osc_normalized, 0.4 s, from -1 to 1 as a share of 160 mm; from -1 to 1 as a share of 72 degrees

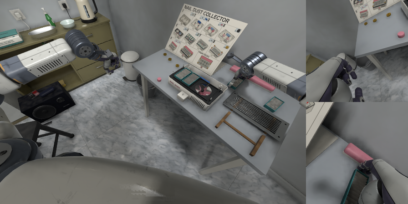R 744 -334 17, 5 3 -100, 82 -58 3, 96, tips 15 -16 121, 21 109 122, 4 110 124, -12 111 120, -28 108 100. L 557 342 104, 0 0 -100, -99 13 0, 11, tips 17 -29 106, 18 -66 108, 7 -43 74, -10 -40 66, -21 -40 59. Base. Head 14 54. Camera 121 18 520, 56 14 -81, 25 -97 0

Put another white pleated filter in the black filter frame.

[0.000, 0.000, 0.000, 0.000, 0.000, 0.000, -0.72, -0.002, 0.026, 0.008, 0.000, -0.058, 0.018, 0.000, -0.039, 0.008, 0.000, -0.052, 0.004, 0.001, -0.053, 0.028, 0.000, 0.000, 0.000, 0.000, 0.000, 0.000, 0.77, 0.000, 0.000, 0.000, 0.000, 0.000, 0.000, 0.000, 0.000, 0.000, 0.000, 0.000, 0.000, 0.000, 0.000, 0.000, 0.000, 0.000, 0.000, 0.000, 0.000]
